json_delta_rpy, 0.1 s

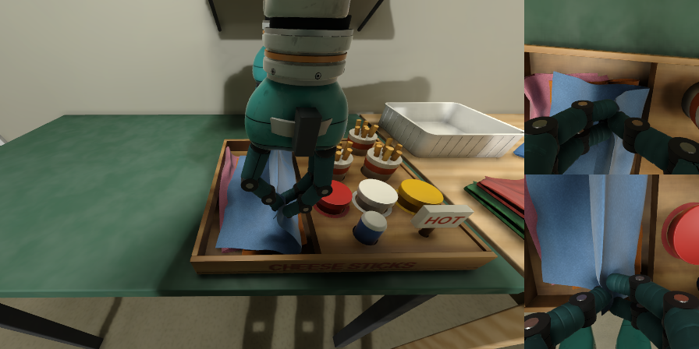R 353 -28 92, 0 1 -100, 4 -100 -1, 0, tips 0 -9 143, 12 4 145, -12 5 144. L 556 -26 96, 1 2 -100, 4 -100 -2, 0, tips 0 5 142, 12 -4 144, -12 -7 145. Base. Head 0 40. Camera 193 0 273, 76 0 -64, 0 -100 0

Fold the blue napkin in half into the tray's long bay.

{"right": {"position": {"x": 0.0, "y": 7.4, "z": -1.6}}, "left": {"position": {"x": 0.0, "y": 5.8, "z": -2.4}, "rotation": {"roll": 0.5, "pitch": 0.0, "yaw": -0.2}}}
